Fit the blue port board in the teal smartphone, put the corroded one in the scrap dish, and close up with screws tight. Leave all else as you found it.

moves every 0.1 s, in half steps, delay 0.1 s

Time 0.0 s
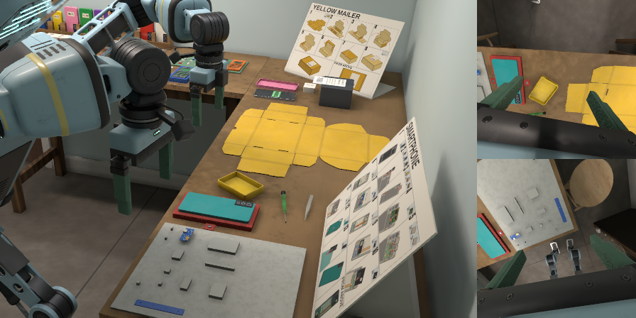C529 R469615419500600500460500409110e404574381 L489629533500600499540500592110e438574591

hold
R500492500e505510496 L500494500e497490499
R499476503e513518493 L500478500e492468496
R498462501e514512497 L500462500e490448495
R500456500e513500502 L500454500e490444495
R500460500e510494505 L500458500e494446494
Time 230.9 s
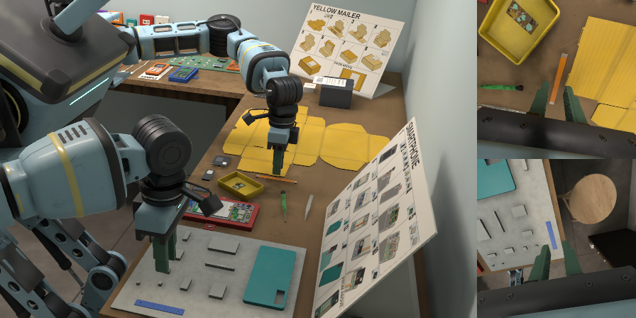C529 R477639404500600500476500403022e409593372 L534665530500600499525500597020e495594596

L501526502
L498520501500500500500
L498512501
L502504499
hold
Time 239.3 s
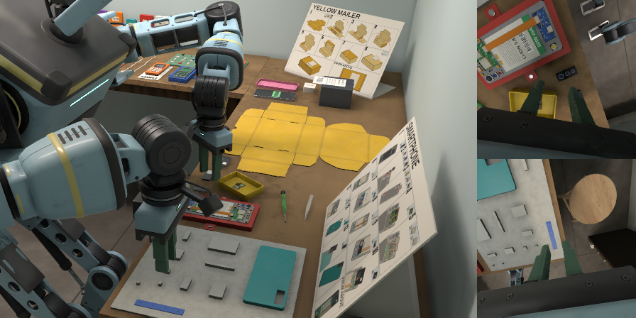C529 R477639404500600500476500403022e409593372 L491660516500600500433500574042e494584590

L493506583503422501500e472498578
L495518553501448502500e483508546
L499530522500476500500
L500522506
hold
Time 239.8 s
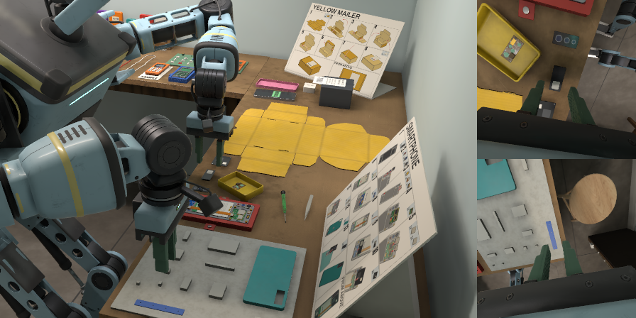C529 R477639404500600500476500403022e409593372 L489664533500600500403500526042e489585607

hold
hold
L500508500501500502490
L500518500
L500526500
L500526500
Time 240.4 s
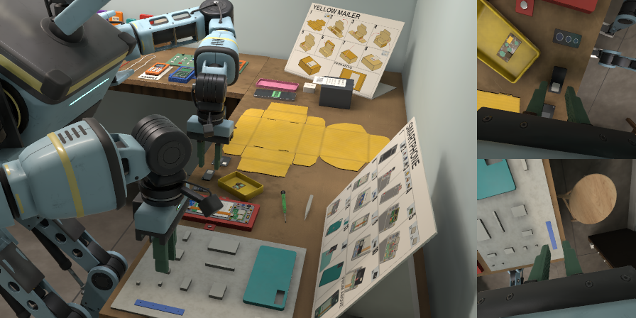C529 R477639404500600500476500403022e409593372 L489667533499600500403499525032e490587607

L500520500
L500512500
hold
L500502500
L500500500500500500468
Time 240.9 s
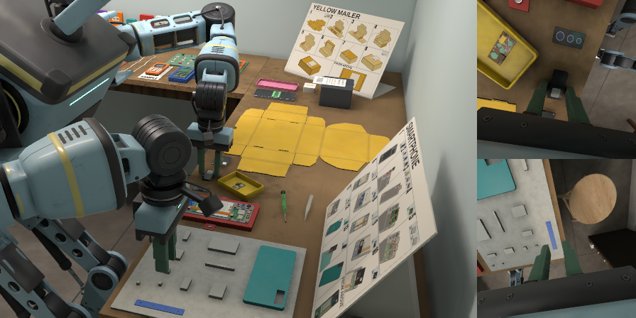C529 R477639404500600500476500403022e409593372 L489671533499600500403499525032e490589606

hold
hold
hold
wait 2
L500486500
L499470496
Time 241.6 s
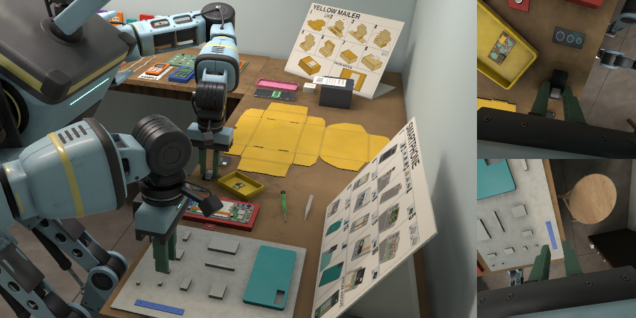C529 R477639404500600500476500403022e409593372 L489671533499600500403499525023e490589606

L494460477e503470478
L487460452e512470451
L481472417e524482417
L476486390e529492390
L472494378e523494373
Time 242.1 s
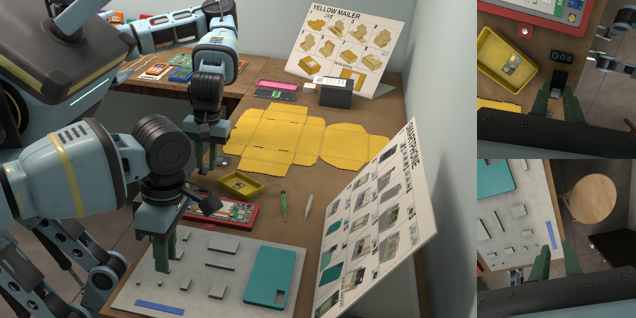C529 R477639404500600500476500403022e409593372 L487662523500600500403500525023e493583596

L473498380501500502500
L475506401
L482514426
L491520463
L499522490
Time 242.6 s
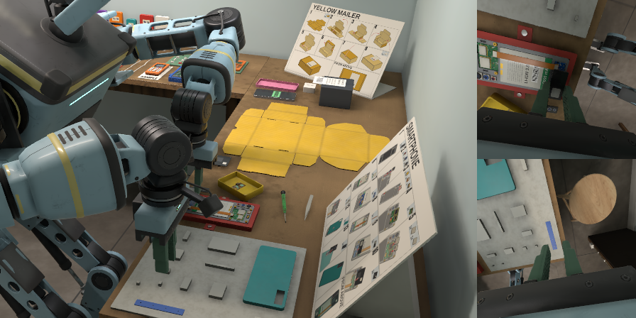C529 R477639404500600500476500403022e409593372 L480663494499600501403498525023e496584566

L502514499
hold
L500500500
hold
hold
L501504502
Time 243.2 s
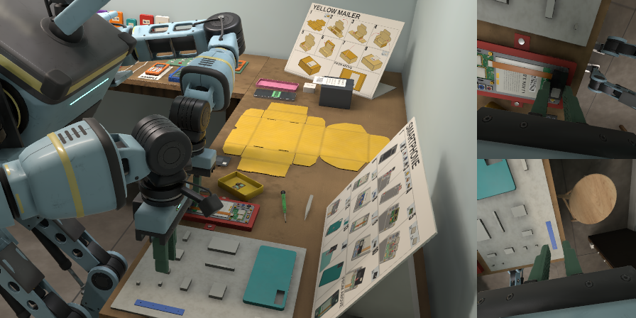C529 R477639404500600500476500403022e409593372 L480666493499600501403499525023e496586565

L501506502
L501510502
L500510500
L500508500
hold
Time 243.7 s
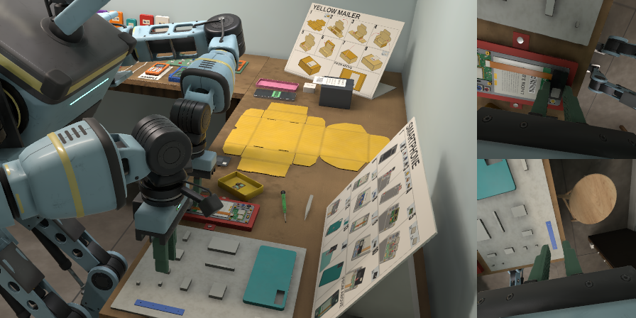C529 R477639404500600500476500403022e409593372 L480667493499600500403499525023e496587565

hold
L500504500501500502510
L500504500500500500508
hold
hold
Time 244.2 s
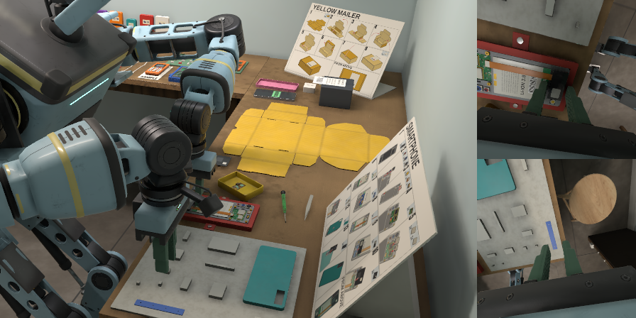C529 R477639404500600500476500403022e409593372 L480667493499600500403499525031e497587565

hold
L496494495
L495488491
L497490492
hold
L502498499
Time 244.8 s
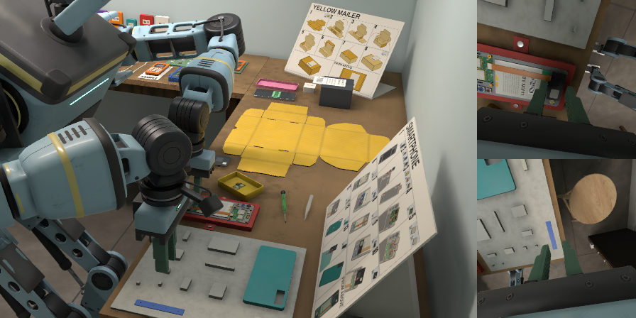C529 R477639404500600500476500403022e409593372 L479666492499600500403499525031e496587564

L500498500500500500469
hold
L500500500
hold
hold
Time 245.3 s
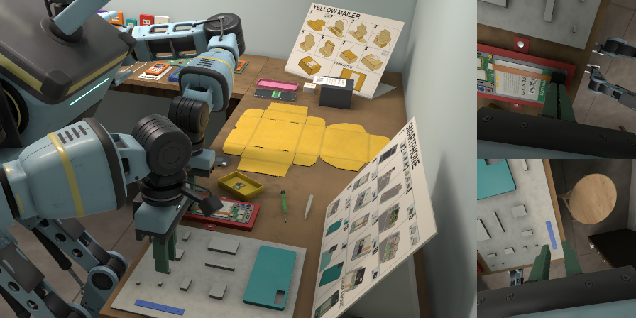C529 R477639404500600500476500403022e409593372 L479666492499600500403499525000e496587564

L500504500
L500506500
L500508500
L500508500
hold
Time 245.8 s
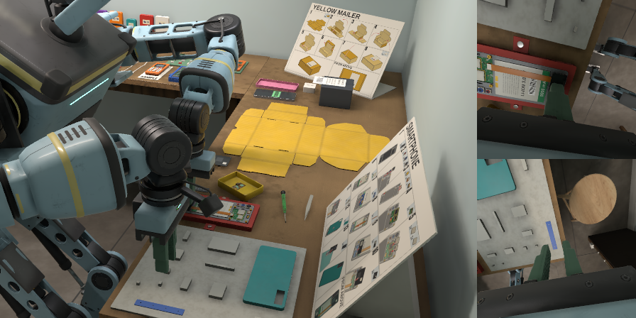C529 R477639404500600500476500403022e409593372 L479667492499600500403499525000e496587564

hold
L500508500
L500510500
L500516500
L500522500
Le502506493
hold
L500512500501500502500
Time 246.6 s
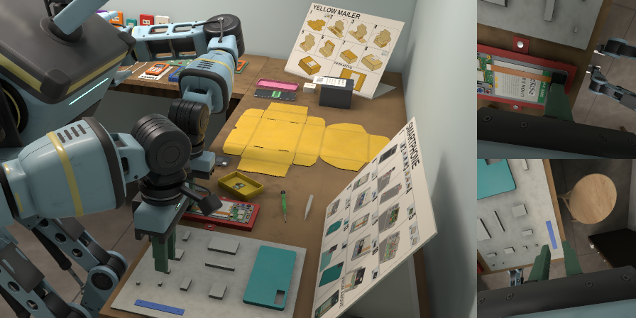C529 R477639404500600500476500403022e409593372 L479667492500600500403500525000e496587563

L500506500
hold
L500506500
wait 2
L500488500
L501472508
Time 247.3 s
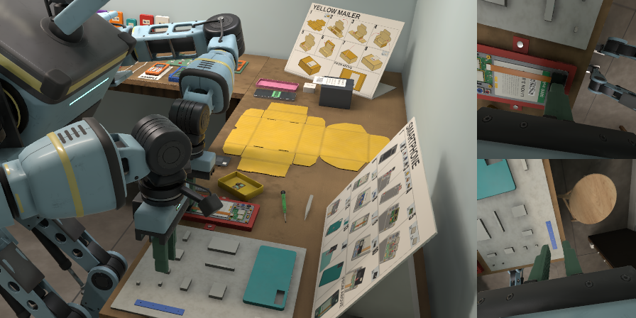C529 R477639404500600500476500403022e409593372 L479667492499600501403499525000e496587563

L511468536
L521476571500500500540
L528486598500500500540e496484601
L531494612500500500540e488488615
L533498618500500500540e479496626
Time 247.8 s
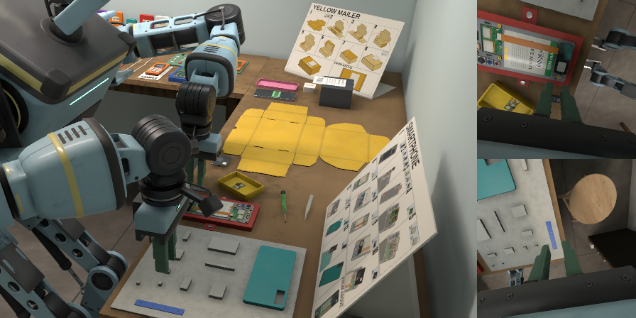C529 R477639404500600500476500403022e409593372 L484661505499600500403499525022e496583579

L533498618
L533498618499500498500
L532500616
L531502612e445512602
L530504604502498499500e444512588
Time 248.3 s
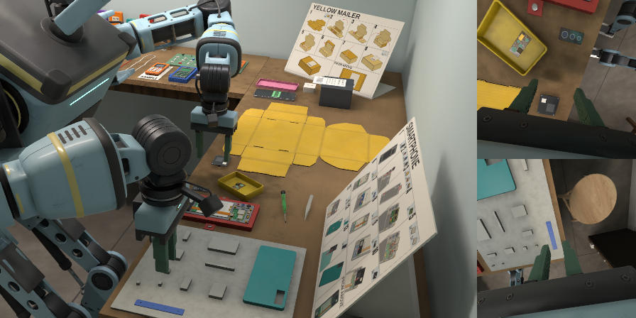C529 R477639404500600500476500403022e409593372 L493660538500600499403500525062e486585613

L520516567e463516558
L508528529e489514517
L505522507
hold
L499498498
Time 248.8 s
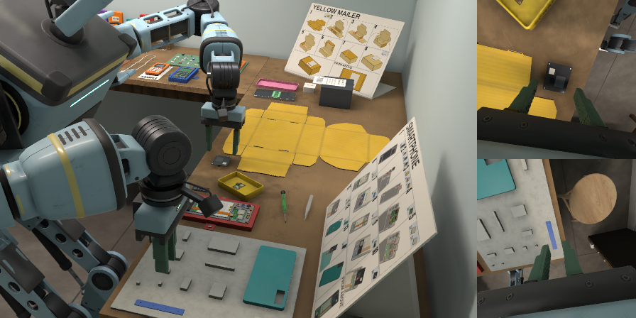C529 R477639404500600500476500403022e409593372 L497664553500600500403500524062e478588626

hold
L500502500500500500490
L500510500
L500518500500502500500
L500524500
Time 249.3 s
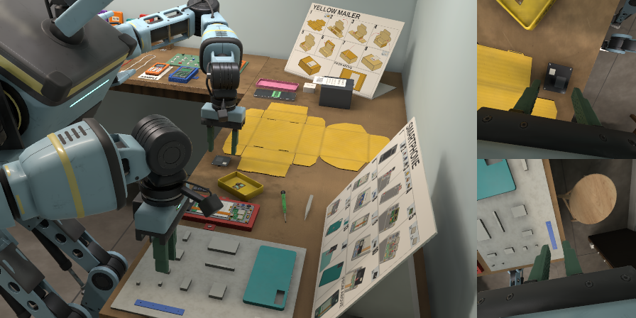C529 R477639404500600500476500403022e409593372 L497665553500600500403500524052e479588625

L500526500
L500520500
L500512500
L500506500
L500502500
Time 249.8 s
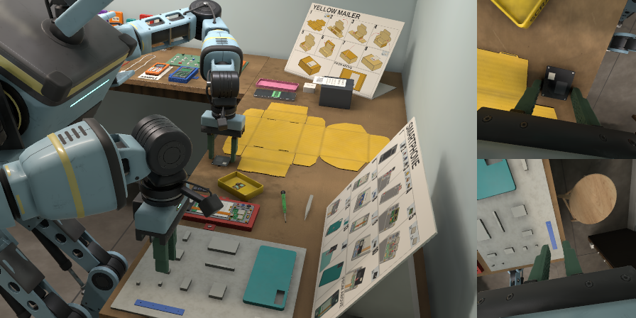C529 R477639404500600500476500403022e409593372 L497670553500600500403500525052e480591625

hold
L500500500500500500460
L500500500500500500460
L500500500500500500460
L500500500500500500490
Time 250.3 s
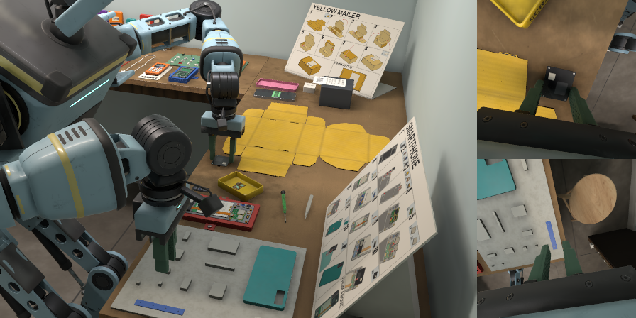C529 R477639404500600500476500403022e409593372 L497671553500600500403500525044e480591625

L500500500500500500490
L500500500500500500490
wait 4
L500488500
L499476498
L500462494
L504454482
L508462451e526472459
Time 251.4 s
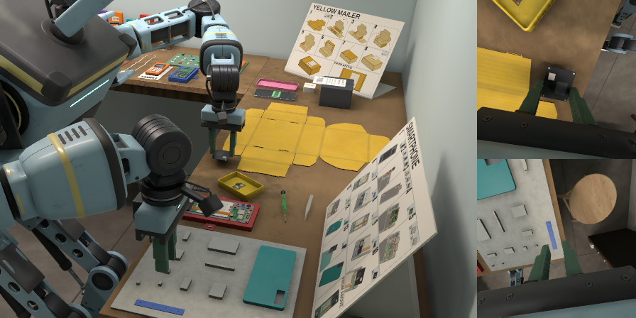C529 R477639404500600500476500403022e409593372 L497664552500600500403500525044e479589625

L514480421e545474429
L522494399e555484402
L523500390e551492397
L521500386e544496389
L521500386
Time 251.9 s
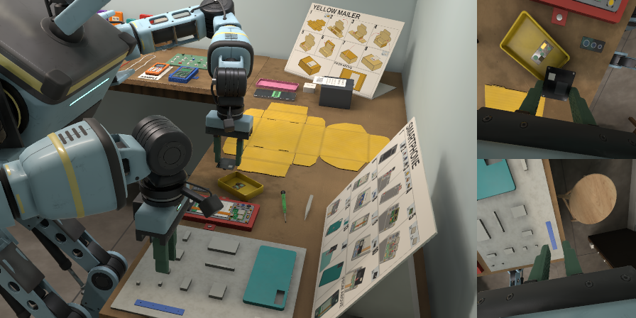C529 R477639404500600500476500403022e409593372 L502661528500600501403500525044e490584604

L523500384
L523502386
L523502386
L523502390e502514393
L517512416e497512414
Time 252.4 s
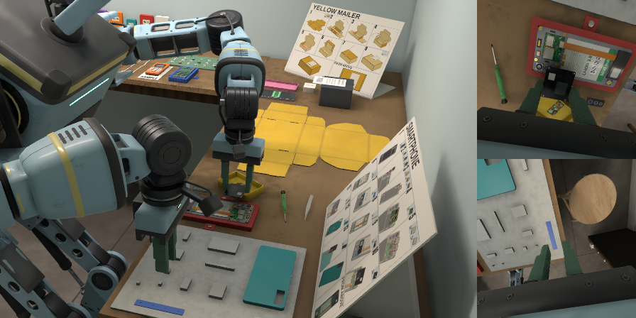C529 R477639404500600500476500403022e409593372 L508661496500600500403499525044e497587574

L512520443
L508522474
L504520494
L503512501500500500500
hold
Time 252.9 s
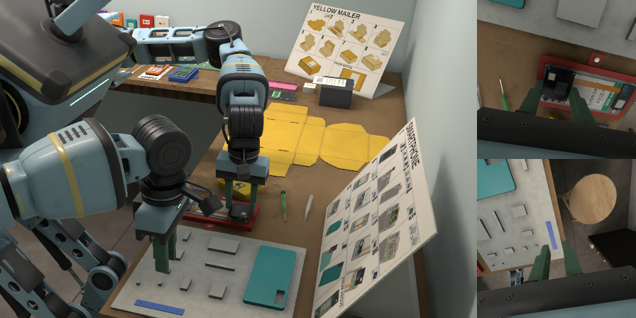C529 R477639404500600500476500403022e409593372 L510666485500600500403500525044e496590559

hold
L501502502
L503506501
L503510501
L500510500
L500508500
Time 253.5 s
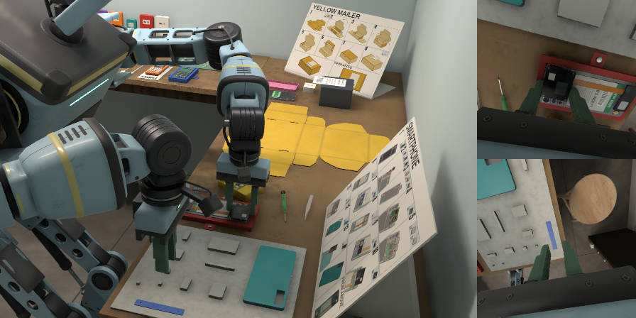C529 R477639404500600500476500403022e409593372 L510667485500600500403500525044e496591559

L500506500
hold
L500504500500500500510
L498504501500500500508
hold
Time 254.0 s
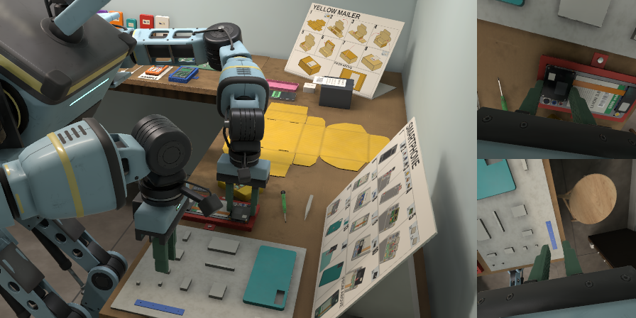C529 R477639404500600500476500403022e409593372 L510668485500600500403500525047e496592559

L500504500
L499502498
L497494492
L497488486
L499488490
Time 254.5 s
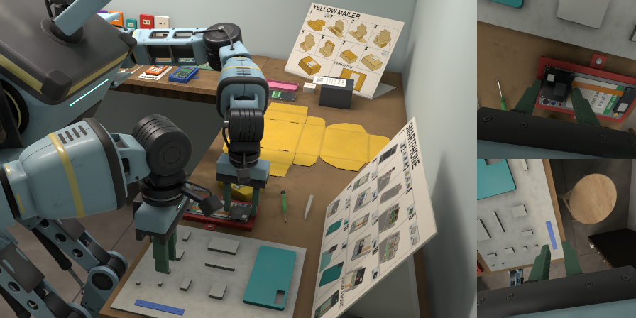C529 R477639404500600500476500403022e409593372 L510667484500600500403500525052e496592559

hold
hold
L500500500500500500464
hold
hold
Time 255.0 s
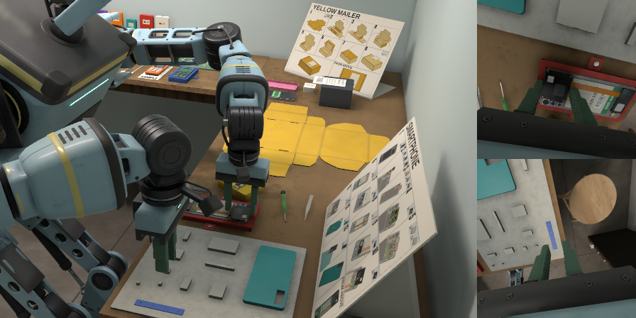C529 R477639404500600500476500403022e409593372 L510666484500600500403500525040e496591558

hold
hold
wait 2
L500502500
L500506500
L500508500
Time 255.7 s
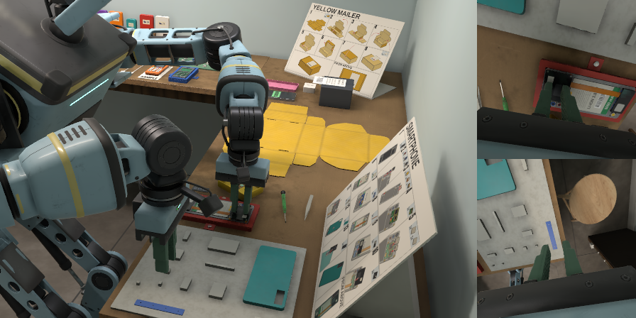C529 R477639404500600500476500403022e409593372 L510666484500600500403500525016e496591558

L500508500
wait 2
L500506500
L500510500
L500516500
L500520500
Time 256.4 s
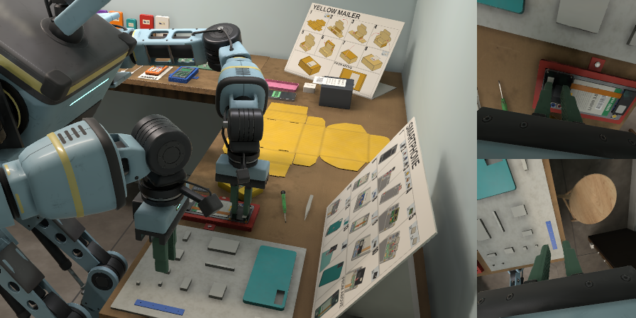C529 R477639404500600500476500403022e409593372 L510667484500600500403500525016e496592557

L500520500
L500518500
L500512500
L500506500
L500504500
hold
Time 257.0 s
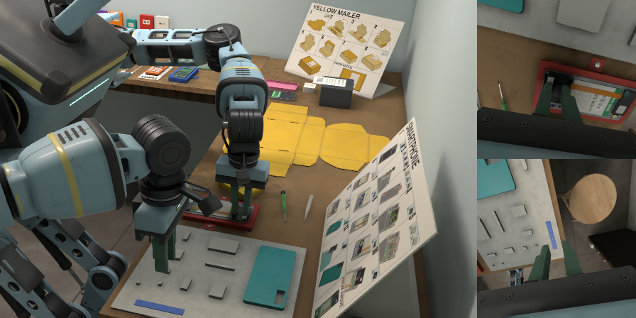C529 R477639404500600500476500403022e409593372 L510667484500600500403500525016e496592557

hold
L500488500
L500472500500494500500
L506468500500472500500
L513478502500448500508
L522488503501428502500
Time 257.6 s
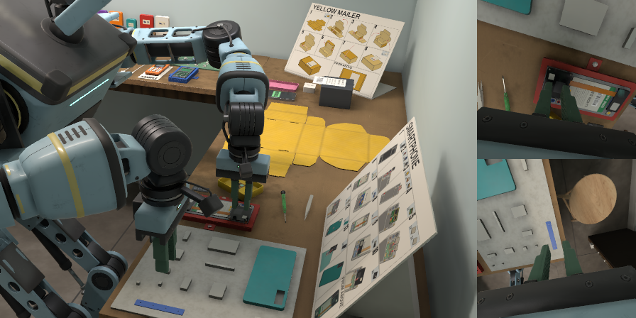C529 R477639404500600500476500403022e409593372 L510663484500600500401500516016e496589558

L525498504499416503500e500492494
L524502502500412500500e496490495
L524502502500412500500e497490491
L522502503501412502500e498498494
L525500504500412500500e499498496
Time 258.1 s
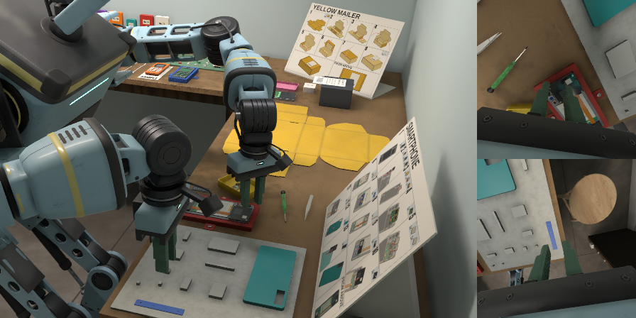C529 R477639404500600500476500403022e409593372 L516662484500600500418500443024e495587556

L525502504500410500500e498496494
L524500502500412500500
L524502502501412502500
L525502504499412503500
L525502504498412501500
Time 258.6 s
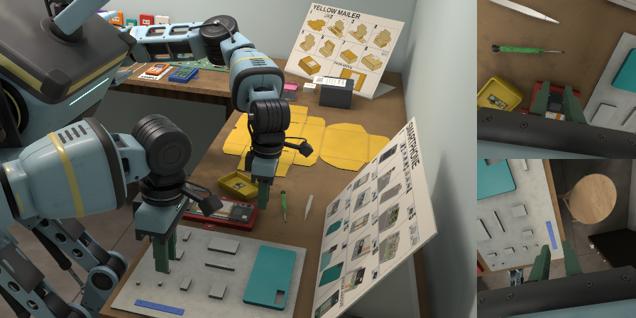C529 R477639404500600500476500403022e409593372 L523662485500600500488500401024e495587554

L525502504500412500500
L522502503501410502500
L524502502501412502500
L524502502501412502500
L523502505501412502500
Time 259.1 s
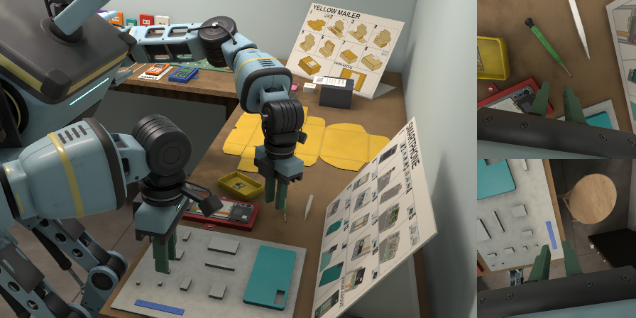C529 R477639404500600500476500403022e409593372 L530662486500600500566500425024e494587552

L523502505500416500500e495494485
L522500503500422500500
L515500501500442500500
L511502500500464500500
L504500501500482500500
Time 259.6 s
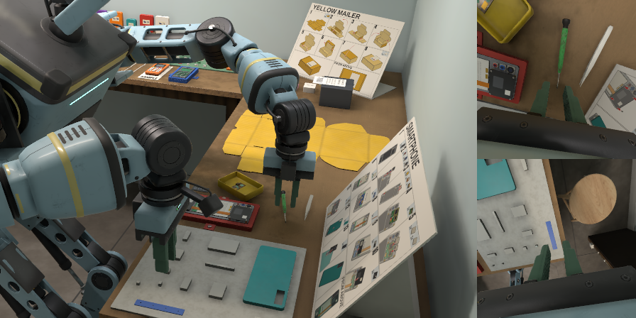C529 R477639404500600500476500403022e409593372 L535663487500600500599500488024e493587549

hold
L500500500
hold
L500504500500502500492
L500514500
L499526503
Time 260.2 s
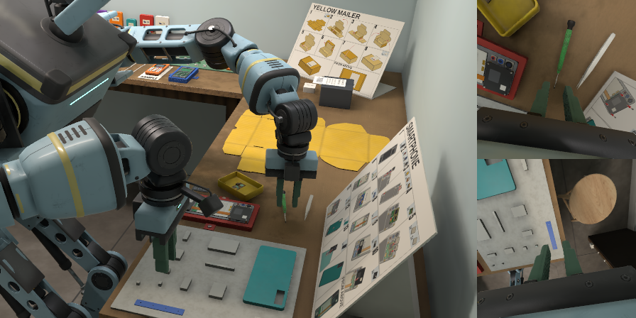C529 R477639404500600500476500403022e409593372 L536663487500600500600500496019e493587548

L499536503
L501536502
L502528499
L500518500
L500508500
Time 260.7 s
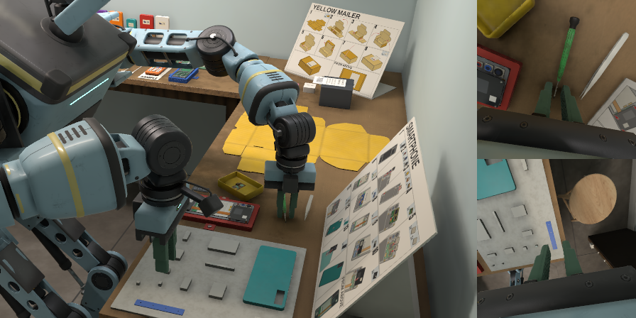C529 R477639404500600500476500403022e409593372 L536671487500600500600500496016e493592548

hold
hold
L500504500500500500484
hold
hold
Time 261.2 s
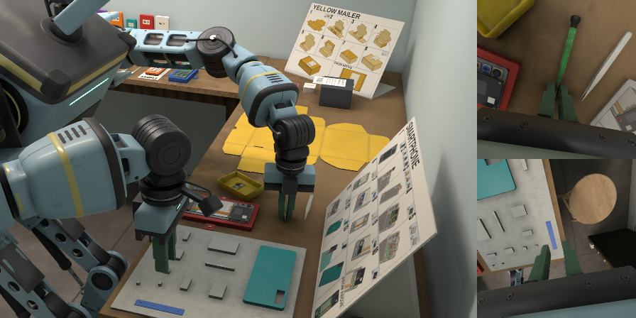C529 R477639404500600500476500403022e409593372 L536672487500600500600500495002e493592547

hold
hold
hold
L500492500
L500476500
L497458499496510501500
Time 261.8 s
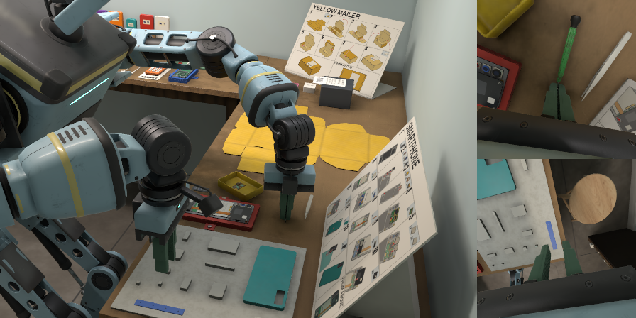C529 R477639404500600500476500403022e409593372 L536671487500600500600500495001e493592548

L491452499494526502500
L485464501489548500500
L481478500483570500500
L479486501480582498500
L478488499479584495500
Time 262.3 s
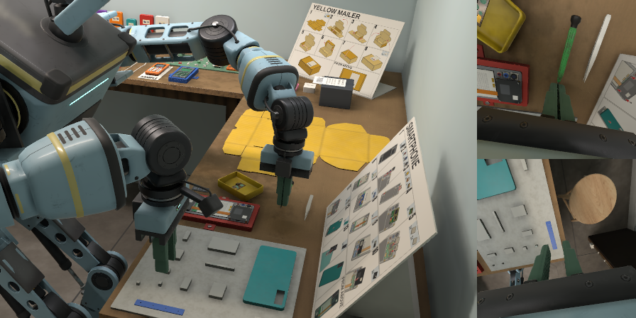C529 R477639404500600500476500403022e409593372 L533662487498600492592499462001e495586555

L477488500478584491500
L477488500477584489500
L478488499476582485500
R501500502500500500518 L478488499475582483500
R507498514504502499500 L477488502474582481500e503516544
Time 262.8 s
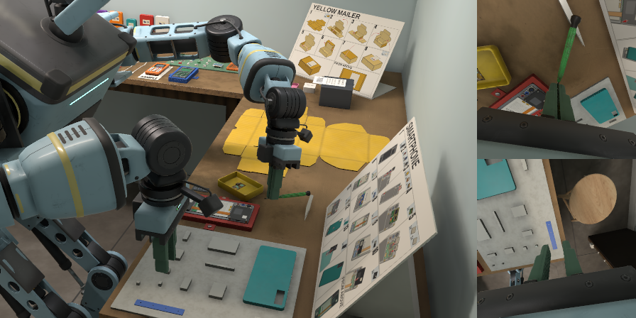C529 R477639404500600500476500403022e409593372 L527658487492596475537479409001e497589569

R514494533509502497500 L477488502473580478500
R526490563520502495500 L477488500472578474500
R536486589529502492500 L478488499470578470500
R543482604533504491500 L479488501470576468500
R546480611535504490500e544502516 L479488501469574466500
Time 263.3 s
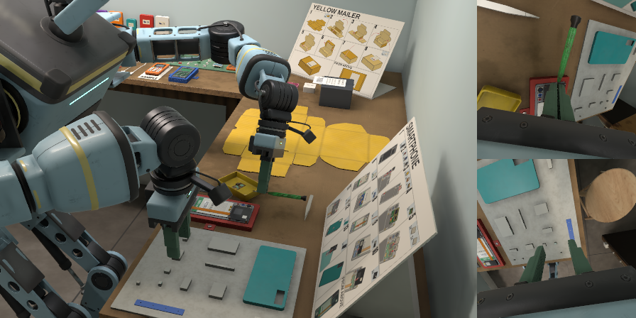C529 R483637417504599514475514404040e414593373 L520655487487590458460457419001e498595581

R546478613536504489500e540498518 L479486501468572465500
R546476613538504489500 L477488502469572460500
R546476613538502489500 L477486500468570456500e493526534
R546478611536502489500 L477486500466568457500e492524532
R544482605535504490500 L479488501466564457500e491532529
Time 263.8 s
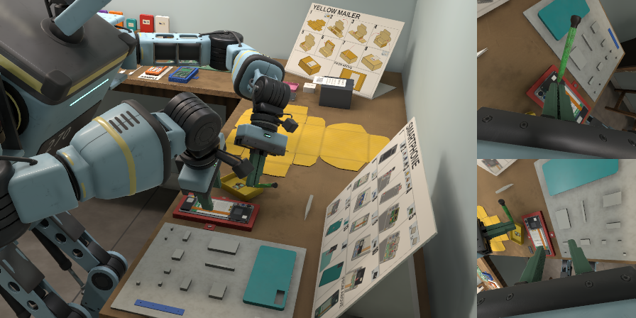C529 R496631447514588545475547416040e426594379 L514652487482580443408466480001e496603591

R539490599531504491500 L482490502468558458500
R531508580521502495500 L485492501475542466500
R524526562511500496500 L489494500484526478500
R517536547506500498500 L496496499492512490500
R511538536
